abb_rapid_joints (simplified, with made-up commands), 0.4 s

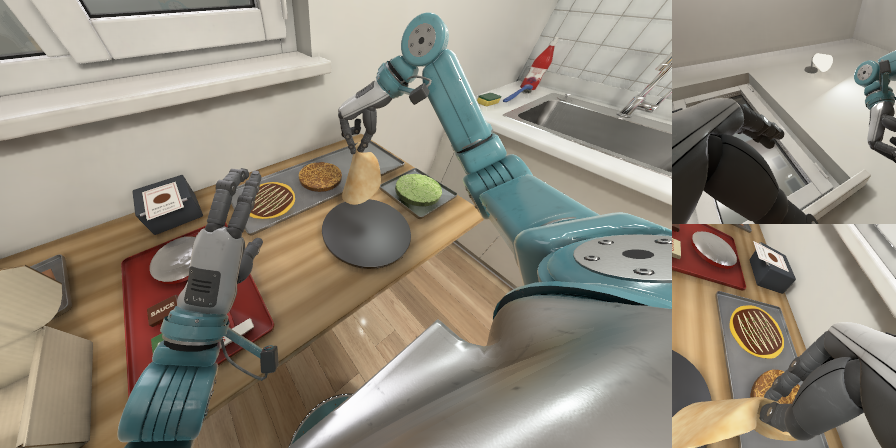R joints 60 49 -11 96 77 -100 -21, 530 -350 170, 0 0 -100, 72 70 0, 0, tips 16 34 124, 20 48 125, 6 45 63. L joints 15 9 -46 134 -17 -16 18, 413 -72 209, 75 -64 -20, -8 22 -97, 96, tips 15 12 123, 21 -106 124, 4 -106 125. Torso joints 244. Base. Head -34 49. Camera 159 -44 445, 55 -37 -75, -56 -83 0
T_ROB_R: MoveAbsJ [59.9,49.5,-10.8,95.7,77.2,-99.8,-20.6], v10, fine, tool0;
T_ROB_R: g_MoveTo 0.0;
T_ROB_R: Set_thumb [16.2,33.6,124.1];
T_ROB_R: Set_index [20.4,47.9,124.8];
T_ROB_R: Set_middle [6.3,45.0,62.6];
T_ROB_L: MoveAbsJ [14.5,9.2,-45.7,134.0,-17.3,-16.0,17.5], v10, fine, tool0;
T_ROB_L: g_MoveTo 96.0;
T_ROB_L: Set_thumb [15.2,12.0,123.1];
T_ROB_L: Set_index [21.2,-105.7,124.2];
T_ROB_L: Set_middle [4.1,-106.2,125.3];
Set_torso [243.9];
Set_base [0.0,0.0,0.0];
Set_head [-34.3,48.7];

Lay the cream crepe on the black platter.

T_ROB_R: MoveAbsJ [60.5,50.3,-18.0,108.2,90.4,-98.9,-20.9], v300, fine, tool0;
T_ROB_R: Set_thumb [16.4,44.3,121.1];
T_ROB_R: Set_index [19.4,37.5,120.1];
T_ROB_R: Set_middle [6.3,44.5,62.9];
T_ROB_L: MoveAbsJ [14.7,9.1,-45.7,134.1,-17.2,-16.3,17.5], v10, fine, tool0;
Set_torso [242.7];
Set_base [0.0,-0.2,0.0];
